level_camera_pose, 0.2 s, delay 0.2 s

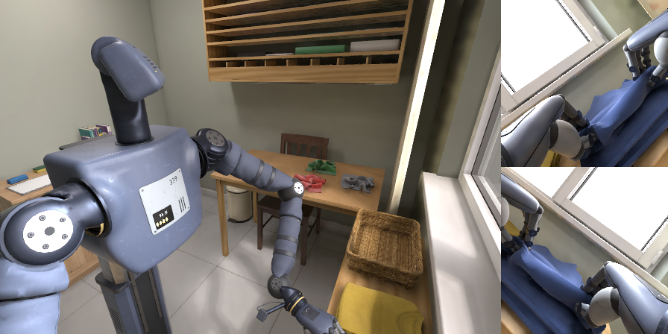R 109 715 260, 61 78 -14, 76 -63 -18, 4, tips 14 31 124, 21 51 126, 2 49 126, -13 48 122, -27 49 110. L 189 713 403, 41 78 -48, -51 63 59, 2, tips 19 -32 124, 21 -50 125, 2 -48 126, -12 -47 122, -27 -88 110. Base. Camera 788, -1 39 92, 100 3 0
R527679315561578486576437482004t500500500i500500500m500500500r500500500l500500500 L547678351541578452449563559002t500500500i500500500m500500500r500500500l500500500 B500500500

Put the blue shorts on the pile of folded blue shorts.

R524683316565574485573433483000t504532487i498479491m503489494r500499499 L545683352543574449451567556000t499472488i498519491m503509495l500499500
